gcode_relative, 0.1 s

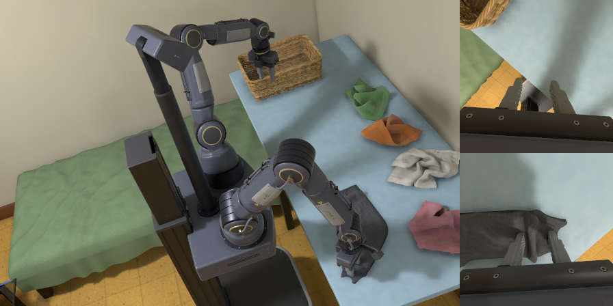R 345 -363 816, 3 2 -100, -75 -66 -4, 37. L 356 429 1039, 0 -1 -100, 65 -76 0, 44. Base. Camera 40 -1160 2201, 4 73 -68, 94 -25 -22

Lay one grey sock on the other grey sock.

T1 G91 G1 X1.4 Y1.4 Z-0.4 A-0.2 B-0.1 C0.0 S30.1
